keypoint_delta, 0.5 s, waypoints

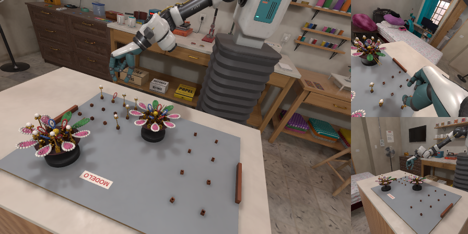R -155 322 617, -1 96 -27, -100 -4 -8, 13, tips 15 27 124, 15 67 125, 6 43 74, -10 40 66, -22 39 60. Base. Camera 475, 10 60 79, 99 -16 0

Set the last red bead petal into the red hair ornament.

R496519545470487457472487480t500500500i500500500m500500500r500500500l500500500 B500500500
